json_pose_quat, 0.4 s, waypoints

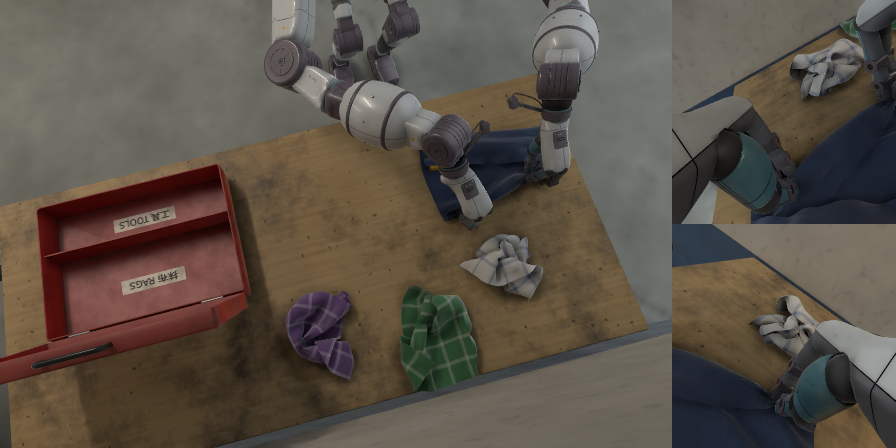R 986 -56 823, 1 8 -100, 99 14 2, 0, tips 18 50 153, 31 63 155, 4 62 155. L 944 136 823, 6 -9 -99, -100 -1 -6, 6, tips 22 -38 154, 30 -63 155, 6 -66 155. Base. Camera 1279 -448 2020, -29 5 -96, 30 95 -4
{"right": {"position": [0.986, -0.056, 0.823], "rotation": [0.022, -0.653, -0.756, -0.032], "gripper": 0.000, "thumb": [0.018, 0.050, 0.153], "index": [0.031, 0.063, 0.155], "middle": [0.004, 0.062, 0.155]}, "left": {"position": [0.944, 0.136, 0.823], "rotation": [0.012, 0.710, -0.702, 0.051], "gripper": 0.006, "thumb": [0.022, -0.038, 0.154], "index": [0.030, -0.063, 0.155], "middle": [0.006, -0.066, 0.155]}, "base": [0.000, 0.000, 0.000]}

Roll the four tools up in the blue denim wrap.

{"right": {"position": [0.986, -0.056, 0.821], "rotation": [0.022, -0.654, -0.755, -0.032], "thumb": [0.025, 0.084, 0.138], "index": [0.028, 0.040, 0.144], "middle": [0.007, 0.050, 0.148]}, "left": {"position": [0.946, 0.136, 0.819], "rotation": [0.010, 0.710, -0.702, 0.052], "gripper": 0.000, "thumb": [0.025, -0.072, 0.142], "index": [0.028, -0.042, 0.146], "middle": [0.007, -0.055, 0.150]}}
